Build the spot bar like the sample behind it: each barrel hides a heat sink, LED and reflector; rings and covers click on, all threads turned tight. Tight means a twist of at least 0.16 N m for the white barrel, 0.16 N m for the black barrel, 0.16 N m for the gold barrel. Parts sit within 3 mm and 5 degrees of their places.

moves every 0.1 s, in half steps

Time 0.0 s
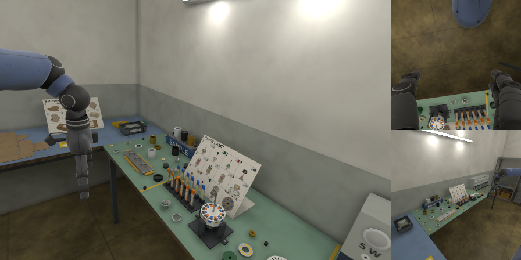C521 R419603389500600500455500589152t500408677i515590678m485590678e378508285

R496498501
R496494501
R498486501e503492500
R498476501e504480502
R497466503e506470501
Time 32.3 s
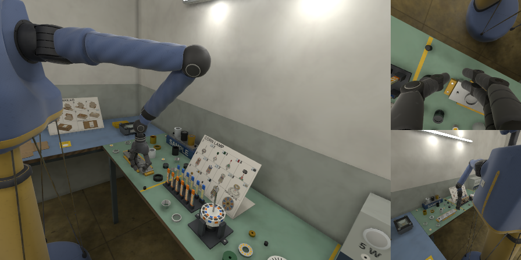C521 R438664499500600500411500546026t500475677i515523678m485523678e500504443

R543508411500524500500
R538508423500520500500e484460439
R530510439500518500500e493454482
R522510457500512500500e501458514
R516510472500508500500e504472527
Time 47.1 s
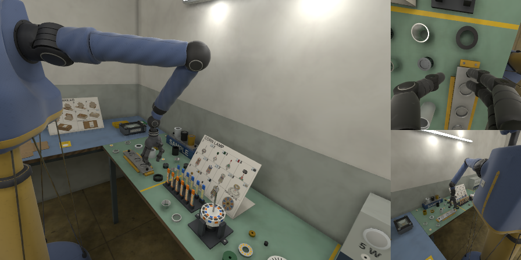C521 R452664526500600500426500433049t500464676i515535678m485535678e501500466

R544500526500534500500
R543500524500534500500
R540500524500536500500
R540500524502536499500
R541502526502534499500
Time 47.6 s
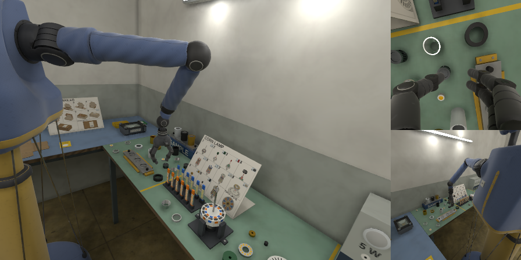C521 R464665533500600500408500461050t500463676i515535678m485535678e501500466

R539504525502532499500
R532508520499526498500
R523510512500518500500
R509510505502510499500
R503510500
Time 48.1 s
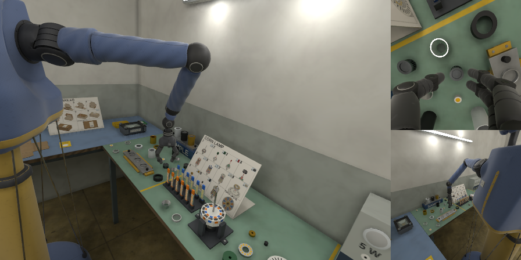C521 R470668538500600500402500478050t500463676i515535678m485535678e501501468

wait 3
R497498497
hold
hold
R496508501
R494520502
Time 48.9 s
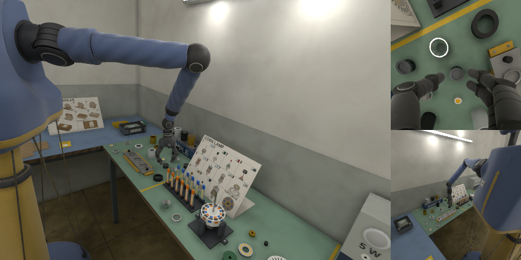C521 R470670538500600500403500478050t500463676i515535678m485535678e501502469

R496526501
R500524500
R499518498
R497510497
hold
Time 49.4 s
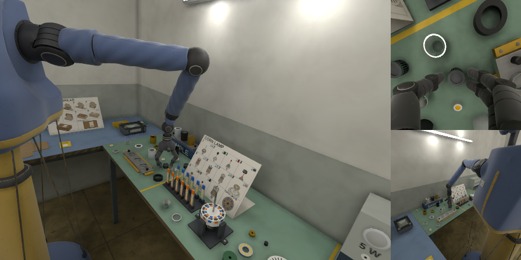C521 R470676538500600500403500478050t500463676i515535678m485535678e501505473

R499498498
hold
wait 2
Rt500504500i500495500m500495500
hold
Rt500505500i500495500m500495500
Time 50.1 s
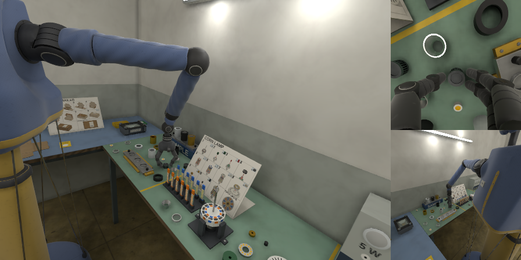C521 R470676538500600500403500478042t500467676i515531678m485531678e501505473

Rt500504500i500495500m500495500
Rt500504500i500495500m500495500
Rt500504500i500495500m500495500
Rt500504500i500495500m500495500
Rt500499500i500495500m500495500
Rt500502499i500498499m500498499
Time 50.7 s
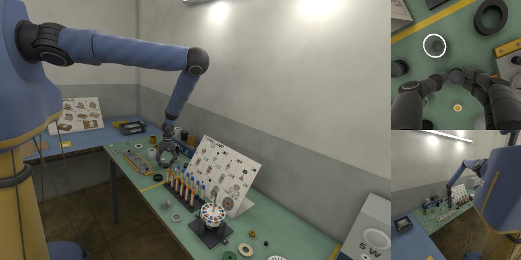C521 R470676538500600500403500478031t500471677i515525679m485525679e501505473

Rt500507498i500496498m500496498
Rt500513496i500493497m500494497
Ri500492498m500492498
hold
hold
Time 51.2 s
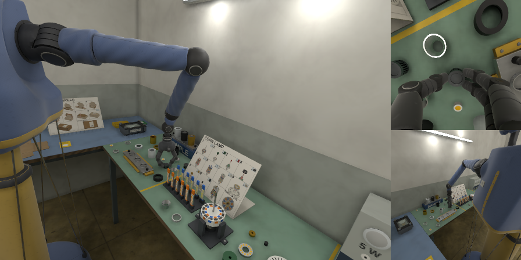C521 R470676538500600500403500478029t500473676i515524678m485524678e501505473

R493484501i500491497m500491497
R484470505
R463460515500498500500
R439456526500496500500
R422454537500494500500
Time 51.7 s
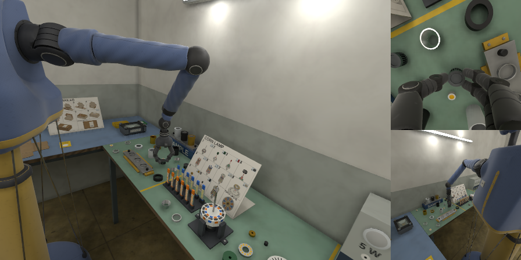C521 R462669541500600501403500476029t500473676i515524678m485524678e501505473

R413456542500494500500
R409458543
R407458544498496501500
R407464544498494501500
R406472543500494500500
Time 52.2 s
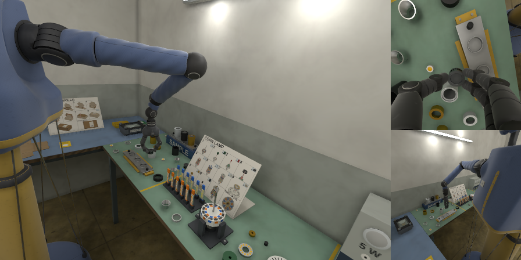C521 R438658553500600500404500471029t500473676i515524678m485524678e500512485

R404490544500494500500e482542582
R406506546500494500500e474542595
R410520545499494498500e470546599
R416524540500494500500
R427524531500496500500
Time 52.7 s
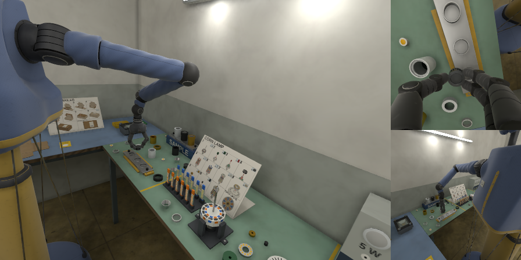C521 R414660565500600500406500466029t500473676i515524678m485524678e493524510

R442520524500496500500
R457516517
R470512511
R482510507
R491508502
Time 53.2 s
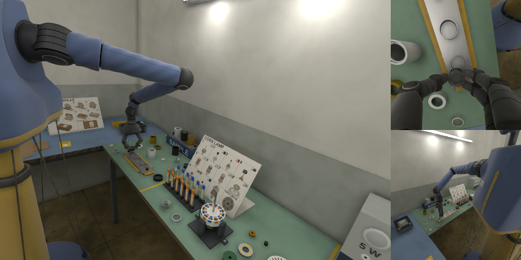C521 R404666570500600500406500465029t500473676i515524678m485524678e487531521

R496504498
hold
hold
hold
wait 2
R501498489
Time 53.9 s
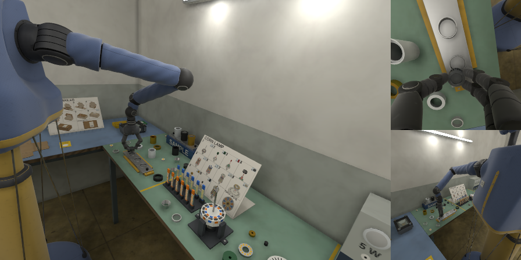C521 R403666570500600500406500465029t500473676i515524678m485524678e487531521

R504498479
R506500472
R506500472
R504504479
R501508489
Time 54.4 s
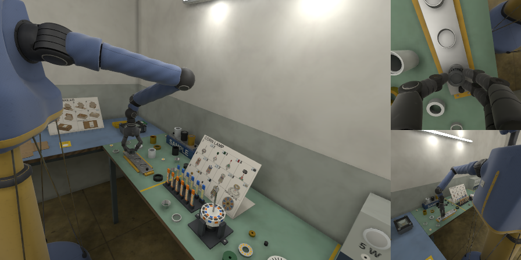C521 R405668564500600500406500465029t500473676i515524678m485524678e489530517

R499512496
R497512497
R497510497
R499508498
hold
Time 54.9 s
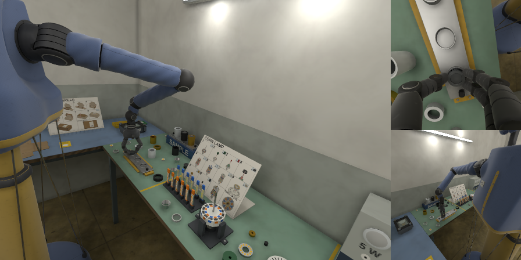C521 R405671564500600500406500465029t500473676i515524678m485524678e488532517

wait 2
Rt500508498i500494498m500494498
Rt500503499i500498499m500498499
Rt500499500i500501500m500501500
Rt500498500i500502500m500502500
Rt500497500i500503500m500503500
Rt500496500i500504500m500504500
hold
Ri500504500m500504500
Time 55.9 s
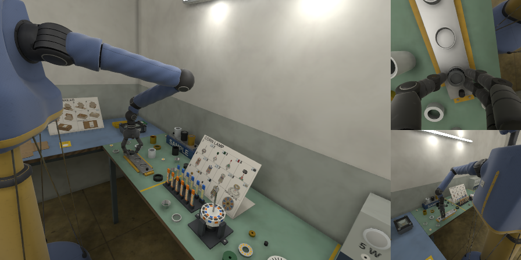C521 R405671564500600500406500465039t500468676i515529678m485529678e488532517

hold
hold
hold
R500476497
R506456495t500496500i500504500m500504500
